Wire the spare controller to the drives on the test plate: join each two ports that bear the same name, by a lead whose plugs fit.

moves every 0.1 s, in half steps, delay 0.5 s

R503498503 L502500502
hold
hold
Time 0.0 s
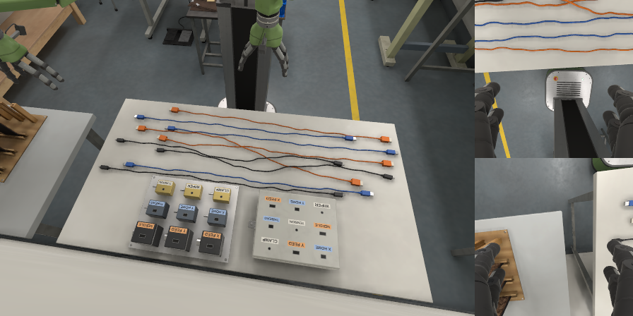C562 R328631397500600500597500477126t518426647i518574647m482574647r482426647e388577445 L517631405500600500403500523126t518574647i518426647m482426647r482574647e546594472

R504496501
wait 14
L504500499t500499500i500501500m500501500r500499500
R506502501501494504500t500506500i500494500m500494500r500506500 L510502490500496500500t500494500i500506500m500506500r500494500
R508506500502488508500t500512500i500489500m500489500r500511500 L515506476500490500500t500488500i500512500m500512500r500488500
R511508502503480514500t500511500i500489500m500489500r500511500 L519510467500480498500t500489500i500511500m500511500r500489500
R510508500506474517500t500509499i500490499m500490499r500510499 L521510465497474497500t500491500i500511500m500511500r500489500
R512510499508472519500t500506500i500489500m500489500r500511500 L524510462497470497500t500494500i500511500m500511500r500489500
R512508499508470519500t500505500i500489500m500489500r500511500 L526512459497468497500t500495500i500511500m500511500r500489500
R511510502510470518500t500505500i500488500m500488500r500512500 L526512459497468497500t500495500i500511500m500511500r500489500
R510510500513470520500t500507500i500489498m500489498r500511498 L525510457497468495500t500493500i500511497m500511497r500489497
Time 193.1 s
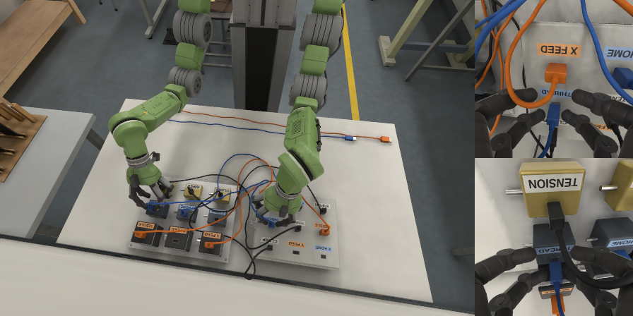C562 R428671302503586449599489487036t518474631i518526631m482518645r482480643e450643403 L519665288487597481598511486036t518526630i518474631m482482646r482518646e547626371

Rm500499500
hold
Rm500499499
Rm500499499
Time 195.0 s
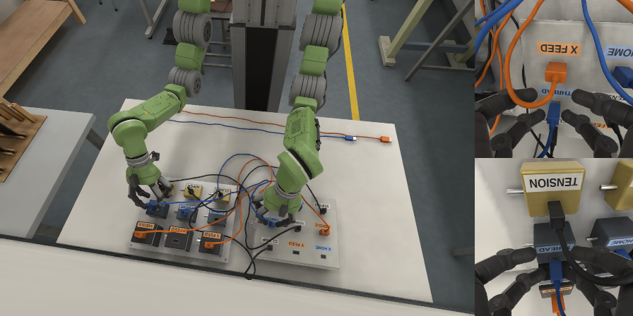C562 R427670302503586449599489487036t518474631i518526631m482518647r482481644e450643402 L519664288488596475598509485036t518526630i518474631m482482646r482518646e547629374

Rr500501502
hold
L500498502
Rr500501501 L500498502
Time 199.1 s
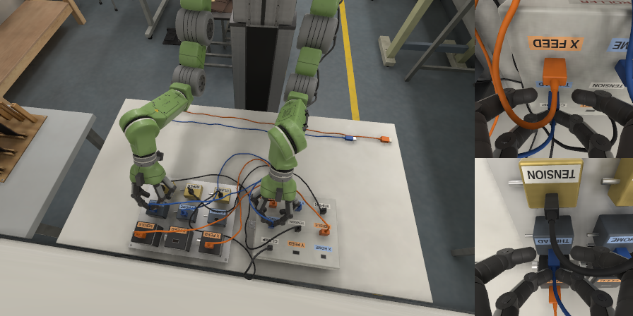C562 R429668301492585447599500485036t518474631i518526631m482508643r482491643e453643402 L519664287492585448599500485036t518526630i518474631m482492643r482508643e547641386

hold
hold
Lm500500498r500501498
Lm500487498r500513498
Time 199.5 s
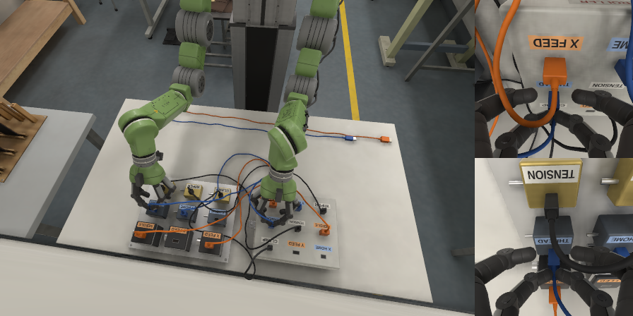C562 R429668301492586449599500485036t518474631i518526631m482509644r482491644e453643401 L519664287492586449599500485036t518526630i518474631m482492643r482508644e547640385

Lm500488497r500512497
Lm500487498r500514499
Lm500495503r500504503
Lm500500504r500499504
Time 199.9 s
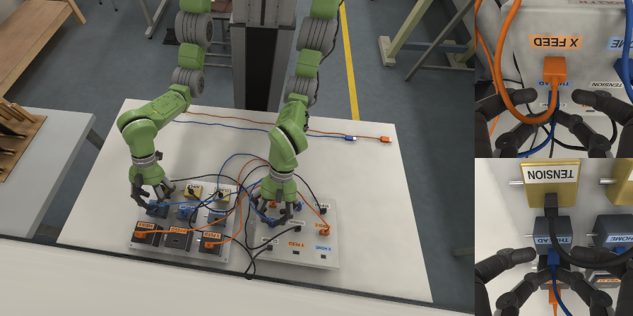C562 R429667301493586450599500485036t518474631i518526631m482508644r482491644e453642401 L519663287492587450599500485036t518526630i518474631m482491644r482508644e547640385

Lm500504504r500496504
Lm500504502
hold
Lm500501501
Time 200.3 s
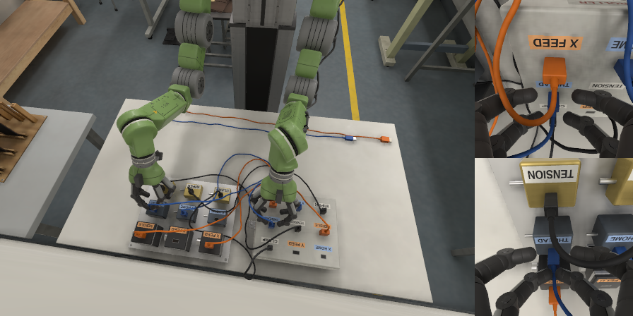C562 R429667301493587450599500485036t518474631i518526631m482508644r482491644e453642401 L519664287492587451599500485036t518526630i518474631m482479641r482521642e547640385

hold
hold
Rm500497497r500504497
Rm500513499r500487498
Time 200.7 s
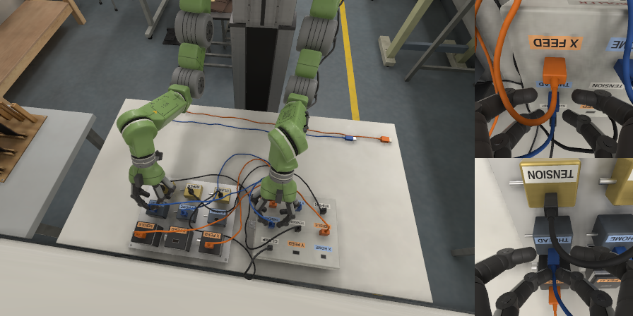C562 R429667301493587450599500485036t518474631i518526631m482508644r482491644e453642401 L519664287492587451599500485036t518526630i518474631m482481646r482519646e547640385

Rm500512497r500488497
Rm500513498r500488497
Rm500505502r500495502
Rm500500504r500500504
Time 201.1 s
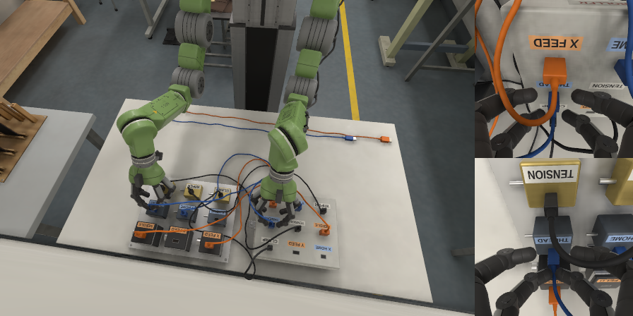C562 R429667301493587450599500485036t518474631i518526631m482508644r482491644e453642401 L519664287492587451599500485035t518526631i518474631m482482647r482518646e547640385

Rm500497504r500504504
Rr500504503
hold
hold
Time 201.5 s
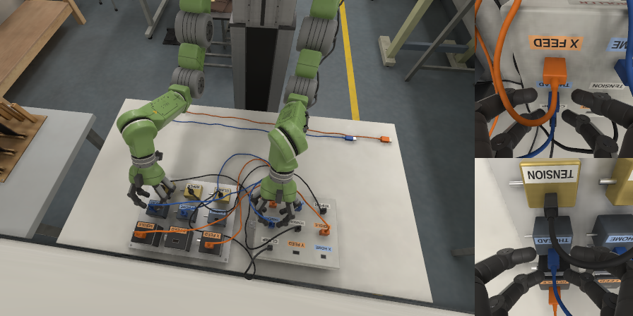C562 R429668301493587451599500485036t518474631i518526631m482521642r482479641e453642401 L519664287492587451599500485035t518526631i518474631m482482647r482518646e547640385

R503480512 L505480511
R503462522502498502500 L509462523500502498500
R501446533508492506500 L518446533505506493500
R497442540517486511500 L526438541511512485500
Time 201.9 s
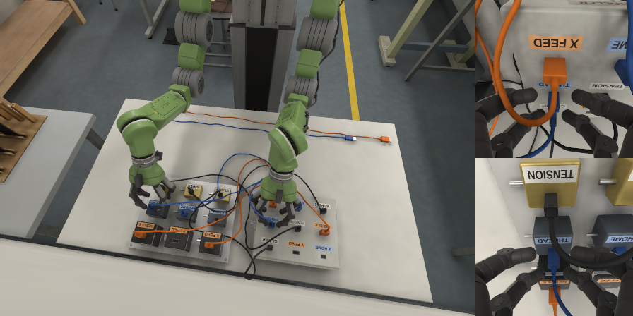C562 R429668301493587450599500485036t518474631i518526631m482519646r482481646e453642401 L519664287492587451599500485035t518526630i518474631m482482647r482518646e547640385

R491440543522482515500 L536440543515518478500
R487444544525480519500 L544448541519522475500
R484450547527478519500 L553456541519522475500
R481456552527478519500 L561466542519522475500
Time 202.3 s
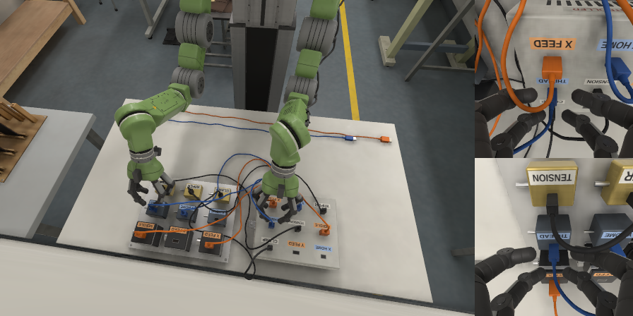C562 R429663304492587452599501486036t518474631i518526631m482519646r482482647e453642401 L520659290493587451599499484036t518526631i518474631m482482647r482518646e547640385

R478464554527480519500 L565478541521522475500
R476474557526480517500 L566486538521522475500
R472486558527478519500 L568496538519522473500
R468498559527478519500 L568504538519522473500
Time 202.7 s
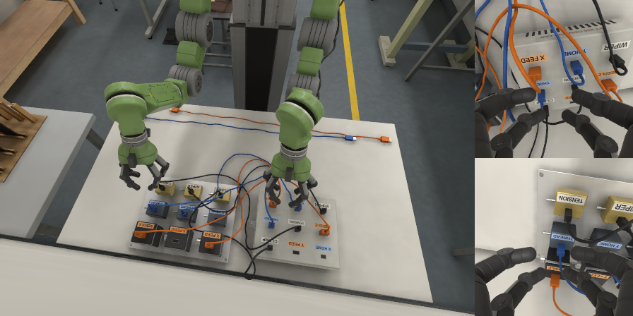C562 R426650314487593466599515504036t518474631i518526631m482519646r482482647e452635397 L530647300502593463593485468036t518526631i518473631m482482647r482518646e548635382

R468506559525478519500 L566508536519520473500
R470510556525478519500 L565512534519520473500
R473514553527480519500 L563514535519522475500
R473518553527480519500 L561516535519522475500
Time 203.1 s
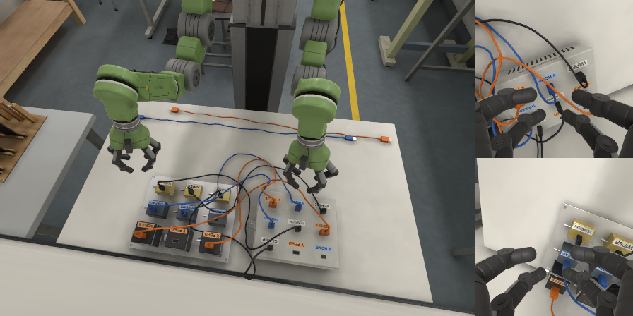C562 R421644325480596478595525520036t518474631i518526631m482519646r482482647e451631397 L542644307512596473585476452036t518526630i518474631m482482647r482518646e550629384

R476518555525480519500 L559518536519520473500
R478518554525480519500 L560518538519520473500
R479518554524478517500 L558518540519522475500
R482520555524478517500 L556518540519522475500
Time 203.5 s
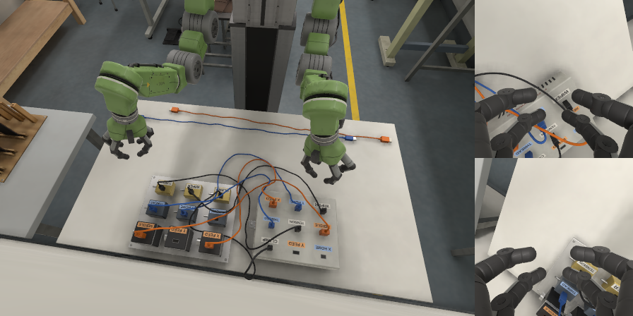C562 R414646337469595492586532541036t518474631i518526631m482519646r482482647e452628404 L557646315527595483570468436036t518526630i518474631m482482647r482518646e554624391

R484518557525480519500 L553518543517522474500
R485518559525480519500 L551518546517522474500
R487516558525478519500 L549518546519520475500
R489516558525478519500 L548516549519520475500
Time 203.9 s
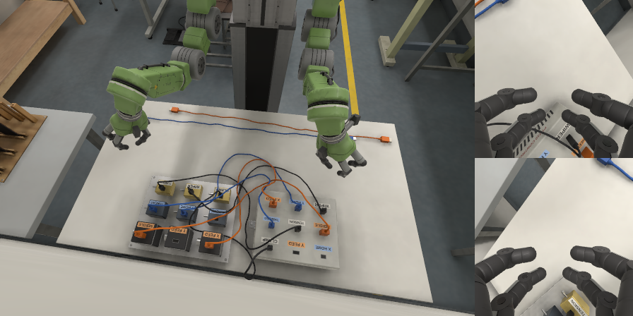C562 R408650348456590503573533559036t518474631i518526631m482519646r482482647e455630410 L570650323542590490552467421036t518526630i518474631m482482647r482518646e557624397

R491516559525480519500 L546516551517522474500
R493516559525480519500 L545518553517522474500
R493518559525480519500 L543518554519520473500
R493520559525480519500e510516533 L541520554519520473500e513502567
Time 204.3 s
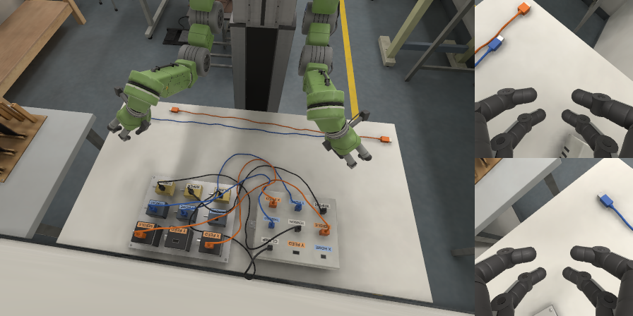C562 R403654362442581511556529578036t518474631i518526631m482519646r482482647e459636422 L583654333559581494530471409036t518526630i518474631m482482647r482518646e560629409

R495522559524480517500 L537522555519520475500
R497526558525478519500 L536526558519522475500
R497532558525478519500 L536534558517522474500
R496536556522480517500 L534540558515520476500
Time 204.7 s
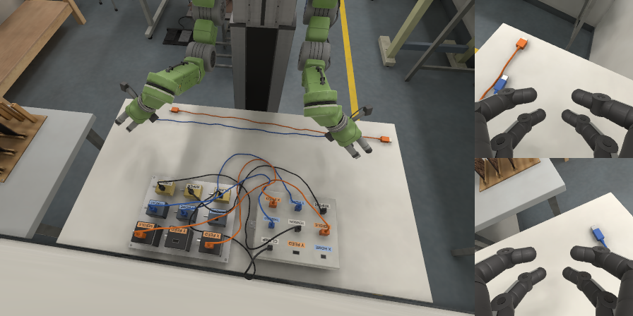C562 R401657375430569515539520590036t518474631i518526631m482519646r482482647e463642435 L593657344572569493509480402036t518526630i518474631m482482647r482518646e562635422

R498540554515486513500 L528544553511512485500
R497544548510492508500 L525546546506506492500
R496540536 L520540532
R497532523 L511532522
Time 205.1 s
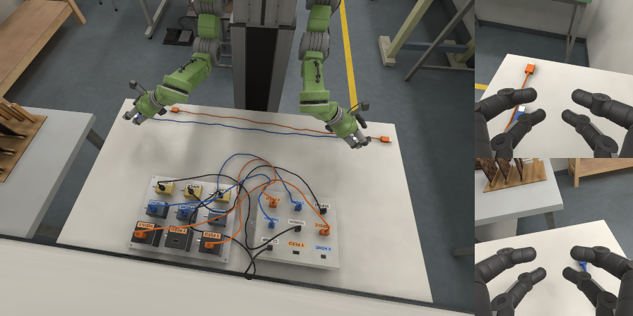C562 R400663387419556514522507597036t518474631i518526631m482519646r482482647e467647451 L602663356582556488491493401036t518526630i518474631m482482647r482518646e565636438

R499518513 L505520513
R499510506 L503510505
hold
L500500502
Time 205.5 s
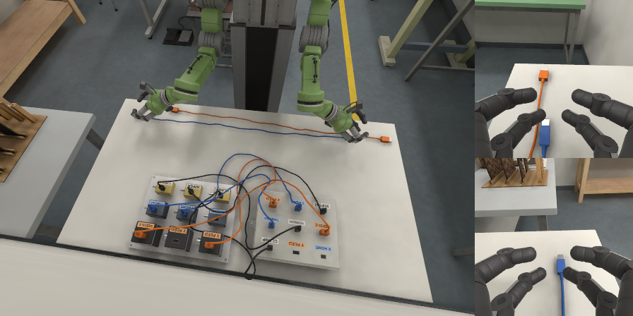C562 R399671396414550513515500599036t518474631i518526631m482519646r482482647e470649461 L607671365585551486484500401036t518526630i518474631m482482647r482518646e567638448

hold
hold
hold
hold
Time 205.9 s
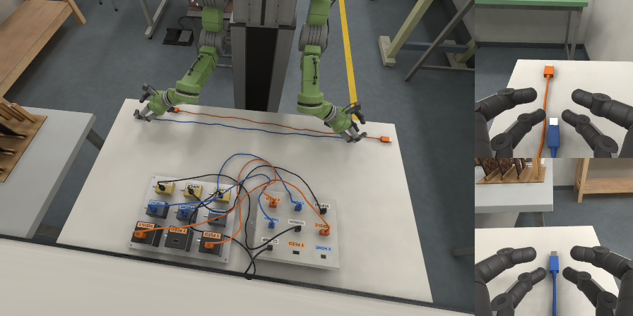C562 R398674399414550513515500599036t518474631i518526631m482519646r482482647e471649465 L608675367585550486484500401036t518526630i518474631m482482647r482518646e568639451

L500500500
R500500500
L500500500
L500500500
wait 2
B500496500
B500488500
B500482500
R492504502 L492496502500500498500 B500484500
hold
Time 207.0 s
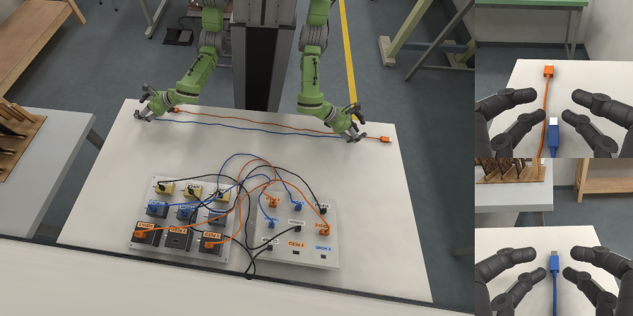C562 R398674398414550513515500599036t518474631i518526631m482519646r482482647e471649465 L608675367585550486484500401036t518526630i518474631m482482647r482518646e568639451

hold
hold
R518496500 L518512500 B500500500
R515506501 L515514501500498502500
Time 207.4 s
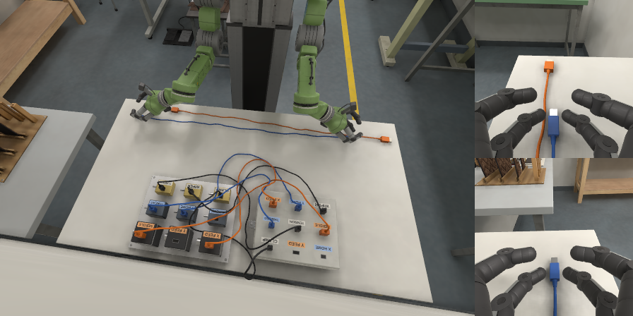C562 R394674399414550513515500599036t518474631i518526631m482519646r482482647e467649465 L603675368585551486484500401036t518526630i518474631m482482647r482518646e564639452

R504520501 L504516501
R498528500 L498520500
R498526500 L498522500
R502520502 L500518500
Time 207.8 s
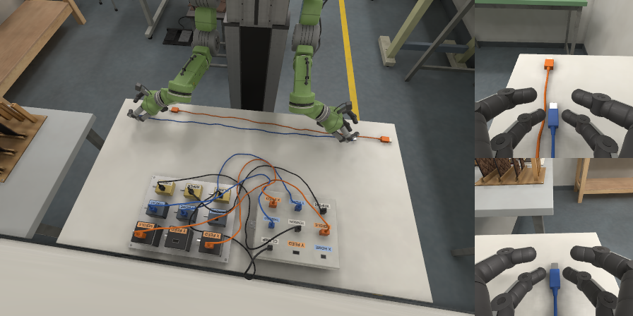C562 R393674399414549513515500599036t518474631i518526631m482519646r482482647e464649466 L603676368585550486484500401036t518526630i518474631m482482647r482518646e561640452

R502510502500500502500 L502512502
R502504502
L501504506500498500500
L500506510500494500500
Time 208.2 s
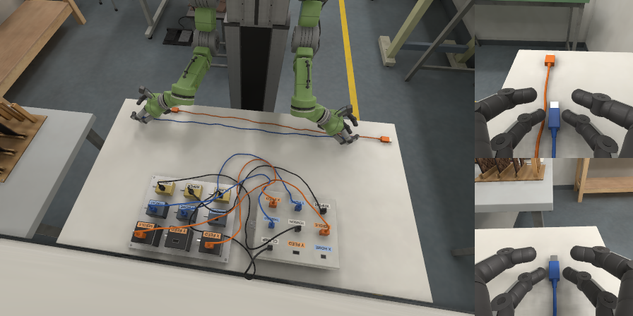C562 R394679399414550513515500599036t518474631i518526631m482519646r482482647e464650466 L603680368585551487485500401036t518526630i518474631m482482647r482518646e561641452

R500500500
hold
hold
R502498500 L499504504
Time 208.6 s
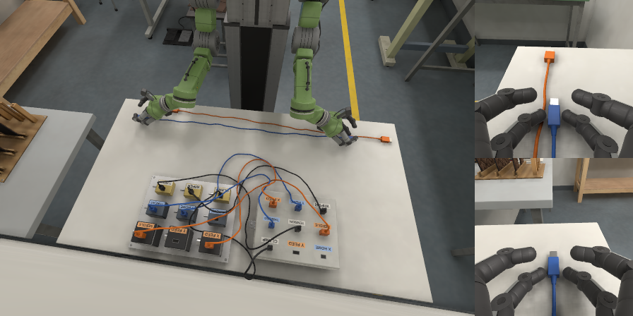C562 R394681399414549513515500599036t518474631i518526631m482519646r482482647e464650466 L603682368585551487485500401036t518526630i518474631m482484646r482518646e561641451

R504496499 L495504505500498500500
R502498500 L493504506
R498500500 L493504506502498500500
R497502503
hold
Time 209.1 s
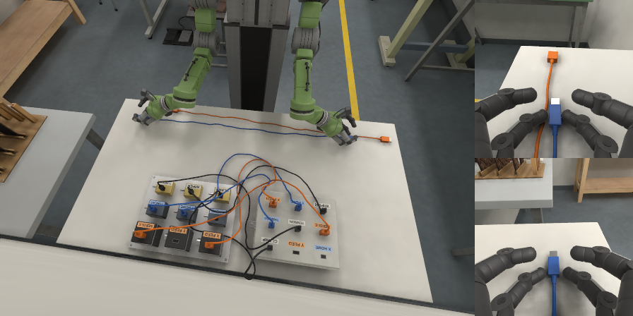C562 R394681399414549513515500599036t518474631i518526631m482519646r482482647e464650466 L603682369586550489488500401036t518526630i518474631m482485645r482518646e561641451

L499504504
R500498500
hold
hold
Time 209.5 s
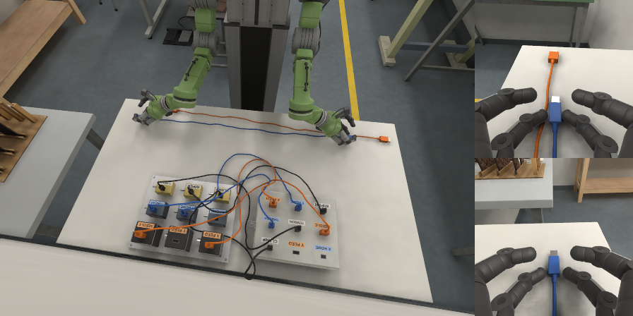C562 R394681399414549513515500599036t518474631i518526631m482519646r482482647e464650466 L602682369586550490488500401036t518526630i518474631m482485646r482518646e561641451

Lm500511499r500491501
Lm500516495r500481494
Lr500481493
Lm500524488r500475488
Lr500475488
hold
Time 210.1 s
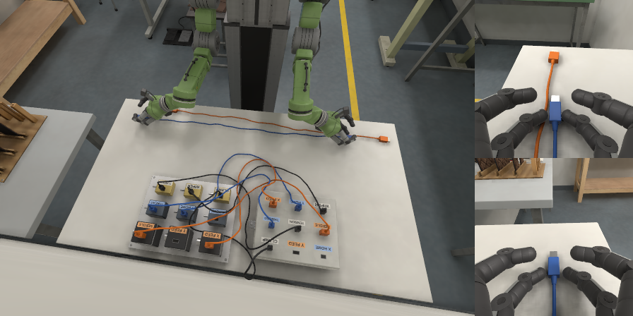C562 R394681399414549513515500599036t518474631i518526631m482519646r482482647e464650466 L602682369586550490489500401036t518526630i518474631m482485646r482518646e561641451

Lr500476488
hold
hold
Rm500481494r500519494
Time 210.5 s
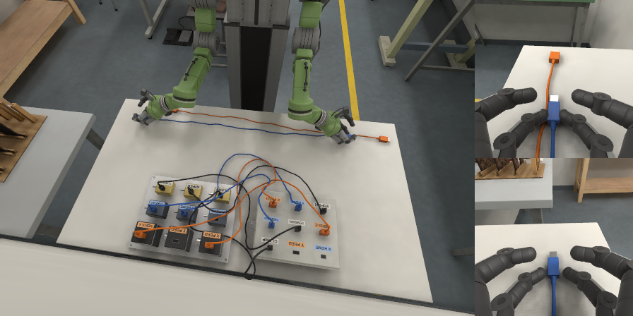C562 R394681399414549513515500599036t518474631i518526631m482519646r482482647e464650466 L602682370586550490489501401036t518526631i518474631m482487646r482513647e561641451

hold
Rm500481494r500518493
Rm500478491r500524489
Rm500478490r500524488
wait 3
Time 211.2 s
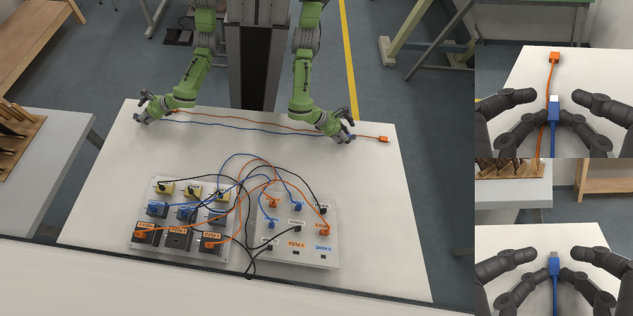C562 R394681399414549513515500599035t518474631i518526631m482514645r482487646e464650466 L602682370586550491489501401036t518526630i518474631m482487646r482513647e561641451

hold
hold
hold
R502500498
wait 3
Rm500508500r500492500
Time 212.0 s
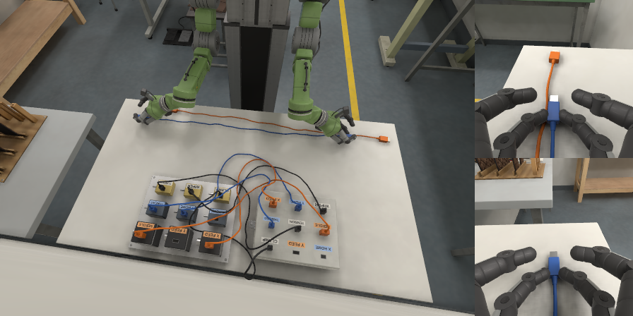C562 R394681399414549513515500599036t518474631i518526631m482513646r482487646e464650466 L602682370586550491489501401036t518526630i518474631m482487646r482513647e561641451

Rm500513499r500487499
Rm500515499r500485499
Rm500507500r500493500
Rm500497501r500503501
Rm500493501r500507501
Rm500493501r500506501
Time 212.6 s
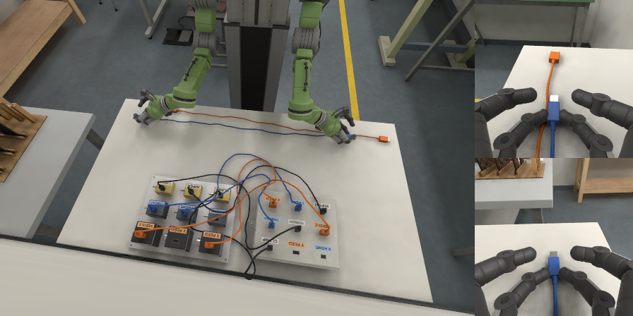C562 R394681399414549513515500599036t518474631i518526631m482516646r482485645e464650466 L602682370586550491489501401036t518526630i518474631m482487646r482513647e561641451

Rr500504501
hold
hold
R504498499
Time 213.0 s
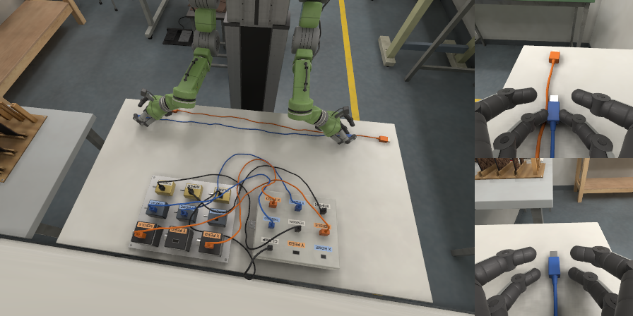C562 R394681399414549513515500599036t518474631i518526631m482524646r482477646e464650466 L602682370586550491489501401036t518526630i518474631m482487646r482513647e561641451

R506498499500498500500
R502500502500496500500
R497502503
hold
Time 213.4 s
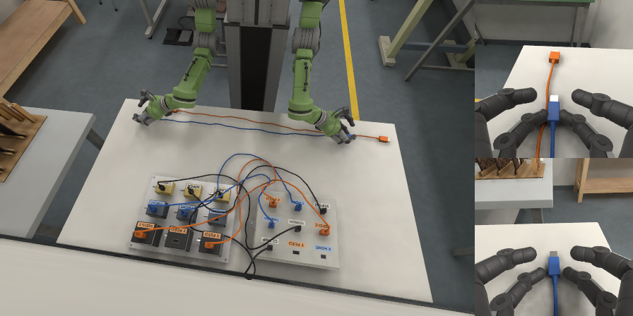C562 R394681399414549513515500599035t518474631i518526631m482518646r482482647e464650466 L602682370586550491489501401036t518526630i518474631m482487646r482513647e561641451

hold
hold
Rm500481494r500519494
hold
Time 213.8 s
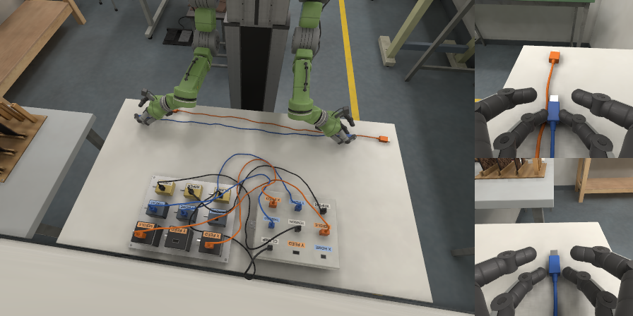C562 R394681399414549512513500599036t518474631i518526631m482518646r482482647e464650467 L602682370586550491489501401036t518526630i518474631m482487646r482513647e561641451

Rm500482493r500518493
Rm500477489r500524487
hold
Rm500477489
Rr500523488
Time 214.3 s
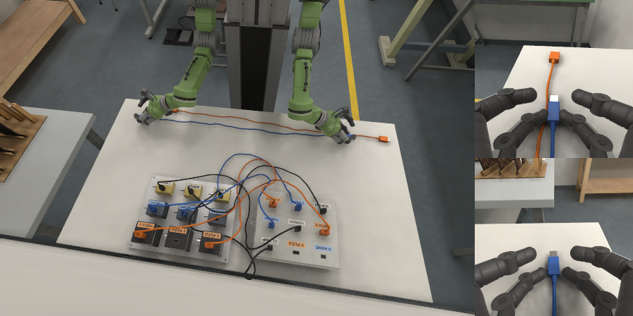C562 R394681399414549512513500599036t518474631i518526631m482515646r482485646e464650467 L602682370586550491489501401036t518526630i518474631m482487646r482513647e561641451

hold
hold
Rm500494496r500505496
Rm500498496r500500496
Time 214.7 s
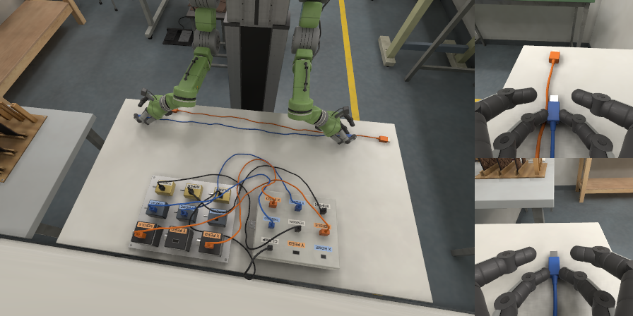C562 R394681399414549512513500599036t518474631i518526631m482513646r482487646e464650467 L602682370586550491489501401036t518526630i518474631m482487646r482513647e561641451

Rm500503496r500497496
Rm500506498r500495498
Rm500509501r500494501
Rm500505503r500496503
Rm500500503r500500503
Rm500497502r500502502
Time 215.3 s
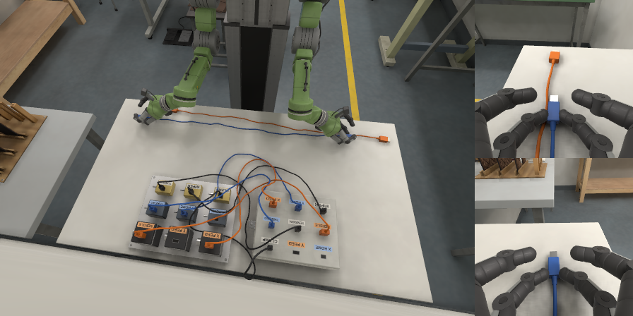C562 R394681399414549512513500599036t518474631i518526631m482514645r482486644e464650467 L602682370586550491489501401036t518526630i518474631m482487646r482513647e561641451

hold
Rm500498501r500502501
Rr500501501
hold
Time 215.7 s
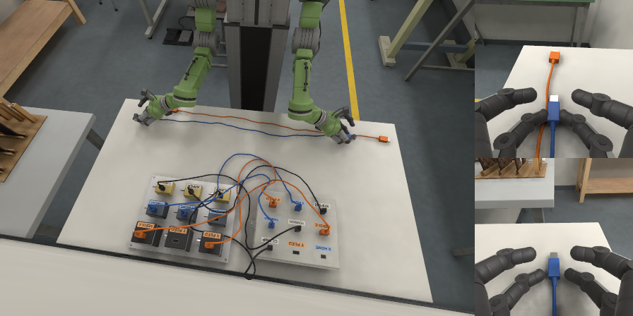C562 R394681399414549512513500599036t518474631i518526631m482522645r482479644e464650467 L602682370586550491489501401036t518526630i518474631m482487646r482513647e561641451

hold
R498502500500500498500
R494504501
R496504501
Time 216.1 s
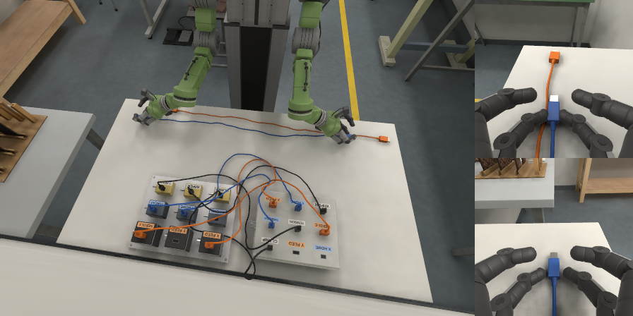C562 R394681399414549512513500599035t518474631i518526631m482519646r482482646e464650467 L602682370586550491489501401036t518526630i518474631m482487646r482513647e561641451

hold
hold
hold
Rm500481494r500519494
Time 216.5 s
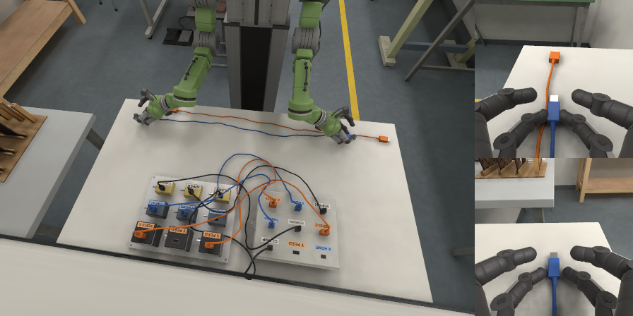C562 R394681399414550512513500599036t518474631i518526631m482518647r482482647e464650467 L602682370586550491489501401036t518526630i518474631m482487646r482513647e561641451

hold
Rm500482493r500518493
Rm500476489r500524488
Rm500476488
